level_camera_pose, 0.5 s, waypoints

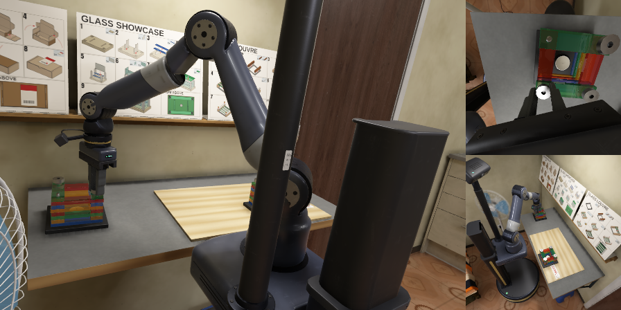R -322 353 797, 0 100 0, -76 0 64, 26. Base. Camera 463, 3 26 97, 99 -14 0
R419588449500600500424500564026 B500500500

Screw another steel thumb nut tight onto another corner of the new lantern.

R419588450499600501492499600017
